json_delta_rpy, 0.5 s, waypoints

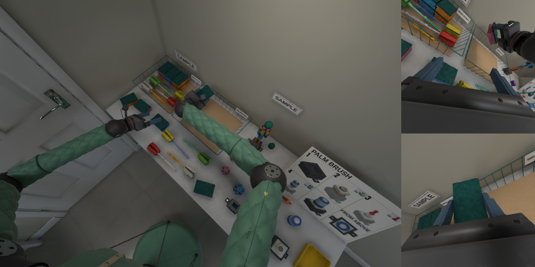R 964 138 164, 86 -10 -50, -31 -87 -37, 66. L 727 331 159, 80 -39 -45, -18 -88 44, 110. Base. Camera 399 -142 1040, 36 20 -91, 43 -90 -3

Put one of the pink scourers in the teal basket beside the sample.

{"right": {"position": {"x": 31.9, "y": 4.5, "z": -77.7}, "rotation": {"roll": -18.2, "pitch": 9.5, "yaw": 0.8}, "grip": 0.51}, "left": {"position": {"x": -6.4, "y": 20.6, "z": -57.6}, "rotation": {"roll": 19.8, "pitch": -2.4, "yaw": -5.6}}}
